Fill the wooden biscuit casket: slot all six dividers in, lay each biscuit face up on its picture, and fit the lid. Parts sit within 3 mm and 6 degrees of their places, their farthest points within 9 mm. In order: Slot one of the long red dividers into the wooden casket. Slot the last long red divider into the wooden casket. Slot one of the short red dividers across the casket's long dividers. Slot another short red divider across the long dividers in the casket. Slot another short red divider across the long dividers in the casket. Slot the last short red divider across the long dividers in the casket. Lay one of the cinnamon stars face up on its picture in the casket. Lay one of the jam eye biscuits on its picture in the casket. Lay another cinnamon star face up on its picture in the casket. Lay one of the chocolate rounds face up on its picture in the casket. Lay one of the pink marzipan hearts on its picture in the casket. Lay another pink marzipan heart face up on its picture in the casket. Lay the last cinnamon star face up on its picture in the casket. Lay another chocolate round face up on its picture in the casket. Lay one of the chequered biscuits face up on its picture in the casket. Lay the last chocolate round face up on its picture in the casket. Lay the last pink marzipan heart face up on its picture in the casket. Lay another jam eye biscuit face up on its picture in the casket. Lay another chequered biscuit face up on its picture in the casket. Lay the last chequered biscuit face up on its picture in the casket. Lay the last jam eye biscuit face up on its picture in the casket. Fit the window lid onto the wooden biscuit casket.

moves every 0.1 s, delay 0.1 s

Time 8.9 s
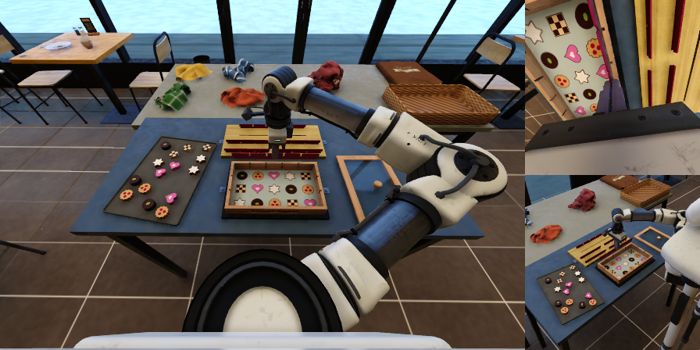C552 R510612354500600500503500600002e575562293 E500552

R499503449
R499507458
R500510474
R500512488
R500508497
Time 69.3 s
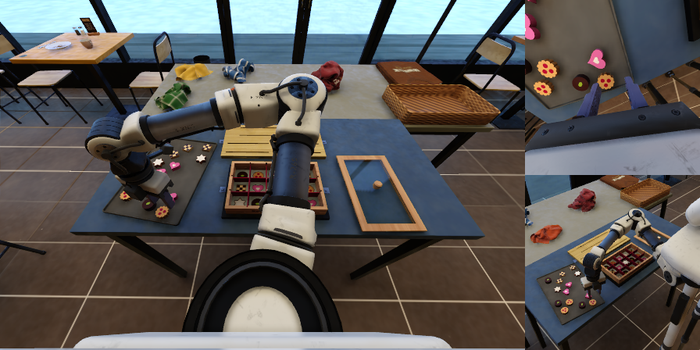C552 R428620317501600499595499469044e517553333 E500552

R492514497
R499508500
R501503500
R501501500
hold
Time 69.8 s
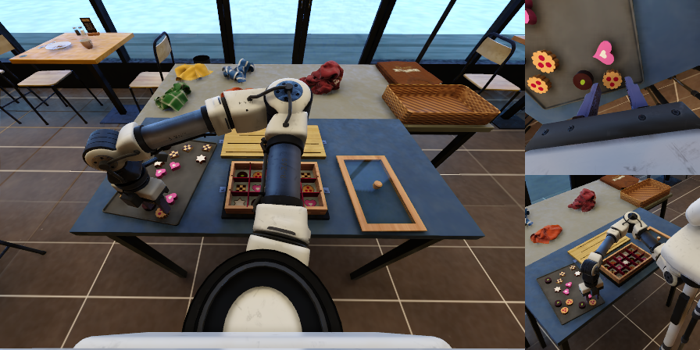C552 R424625316501600499596499472044e511556335 E500552

hold
R500507500500499500500
R500513500
R500514500
R500509500
R500505500
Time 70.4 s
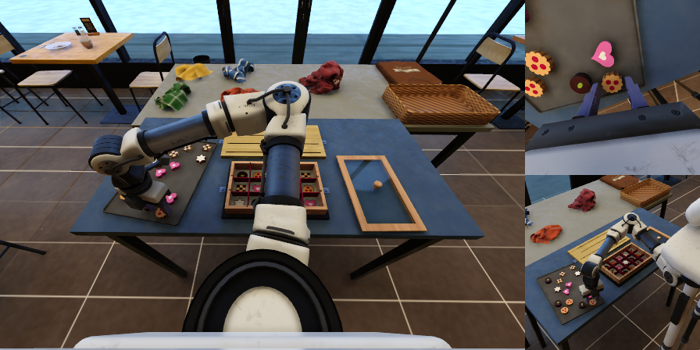C552 R424629316501600499596499473044e511557335 E500552

hold
hold
R500499500500500500497
hold
hold
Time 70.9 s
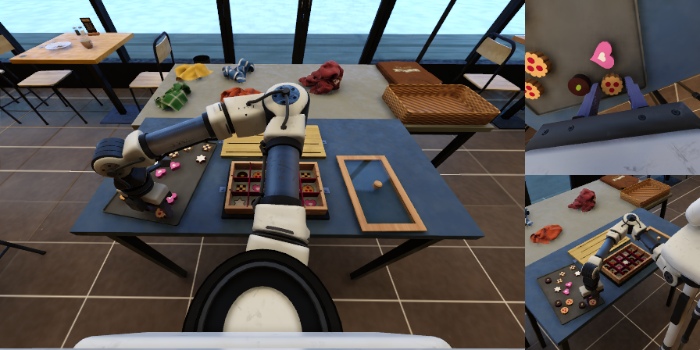C552 R424630316501600499596499473044e511558335 E500552

hold
R500500501500500500497
hold
R500500500500500500497
hold
